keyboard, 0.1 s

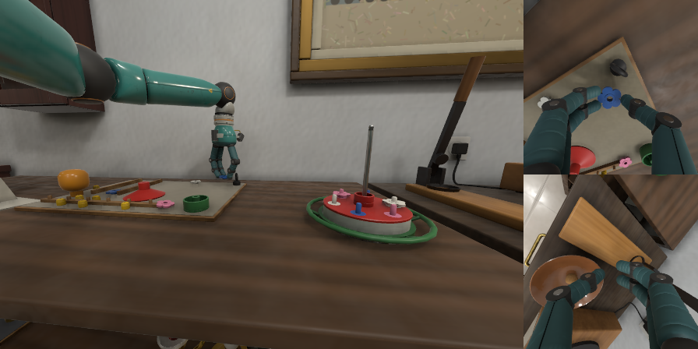R 520 -14 294, -13 92 38, -53 -39 75, 15, tips 0 -17 145, 12 16 147, -12 16 147. L -117 92 549, -1 100 -1, 77 1 -64, 27, tips 0 23 145, 12 -22 147, -12 -21 147. Base. Head 31 10. Camera 145, 0 17 99, 100 0 0

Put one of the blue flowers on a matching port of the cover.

R> x1 L> d21 r6 s13 q2 x14
